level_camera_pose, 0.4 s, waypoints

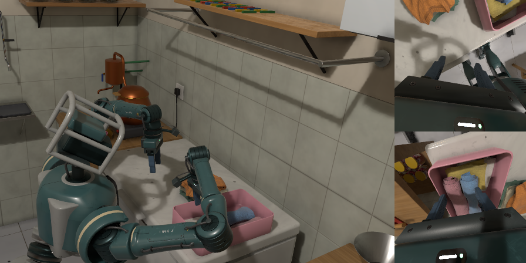R 82 783 1193, 16 98 9, -55 1 84, 67. L -105 738 1389, 11 99 -4, -16 -2 -99, 68. Base. Camera 927, 3 39 92, 100 -8 0
R521696548516598509445501584067 L474684597511599496484498401068 B500500500

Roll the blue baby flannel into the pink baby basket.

R511697542520597512446501584070 L468684604503600498467499406069
